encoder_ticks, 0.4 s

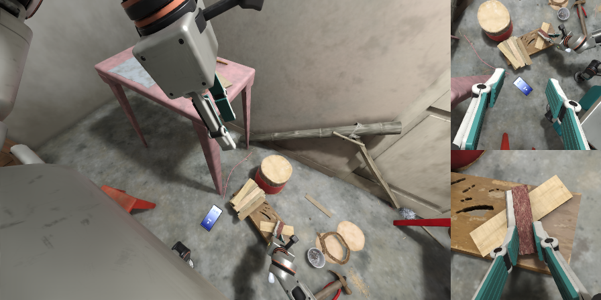R joints 53 22 -65 74 -6 -54 -85, 518 -177 134, 50 0 -87, 0 -100 0, 22. L joints 153 49 -74 139 136 -100 64, 507 138 813, 18 -30 -94, -86 -51 0, 62. Torso joints 15. Camera 342 37 1039, 45 28 -85, 53 -85 0
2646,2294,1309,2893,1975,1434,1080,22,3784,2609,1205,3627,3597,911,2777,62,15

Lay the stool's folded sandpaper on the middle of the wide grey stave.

2626,2337,1330,3022,2036,1346,1054,20,3784,2609,1205,3627,3597,910,2777,62,15
